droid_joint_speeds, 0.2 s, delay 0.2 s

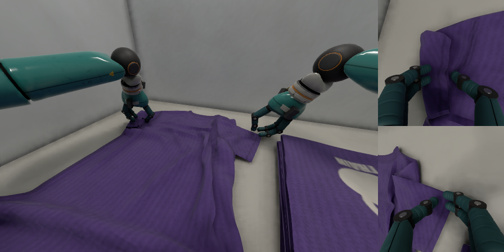R joints 56 37 -36 73 63 -71 125, 608 -158 30, 29 35 -89, -2 -93 -37, 9, tips 0 -13 145, 12 12 147, -12 15 147. L joints 56 37 -35 72 -147 84 -59, 625 296 24, 36 21 -91, 5 -98 -21, 35, tips 0 27 146, 12 -26 147, -12 -26 147. Torso joints 480. Base. Head 10 30. Camera 197 15 259, 85 15 -50, 17 -99 0

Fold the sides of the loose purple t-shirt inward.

[0.08, 0.01, -0.07, 0.09, -0.14, -0.15, 0.26, 0.87, 0.000, -0.016, 0.000, 0.000, 0.010, 0.000, 0.000, 0.001, -0.005, 0.00, 0.00, 0.00, 0.00, 0.00, 0.00, 0.00, 0.72, 0.000, 0.000, 0.000, 0.000, 0.000, 0.000, 0.000, 0.000, 0.000, 0.000, 0.000, 0.000, 0.00, 0.00, 0.00]
